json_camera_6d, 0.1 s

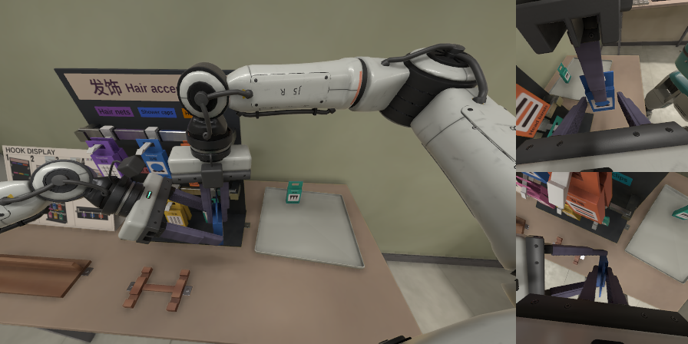R -91 97 386, -8 80 60, 98 -5 21, 19. L -100 121 401, 75 41 52, 20 60 -77, 73. Base. Head -18 38. Camera 578, 0 -79 -62
{"right": {"position": [-0.091, 0.097, 0.386], "rotation": [-0.197, -0.604, 0.772, 0.977, -0.055, 0.206], "gripper": 0.019}, "left": {"position": [-0.100, 0.121, 0.401], "rotation": [0.631, -0.684, -0.366, 0.204, 0.602, -0.772], "gripper": 0.073}, "base": [0.000, 0.000, 0.000], "head": [-0.314, 0.664]}

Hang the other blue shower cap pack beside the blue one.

{"right": {"position": [-0.091, 0.097, 0.386], "rotation": [-0.197, -0.604, 0.772, 0.977, -0.055, 0.206], "gripper": 0.014}, "left": {"position": [-0.101, 0.120, 0.401], "rotation": [0.631, -0.683, -0.367, 0.205, 0.603, -0.771], "gripper": 0.050}, "base": [0.000, 0.000, 0.000], "head": [-0.313, 0.664]}
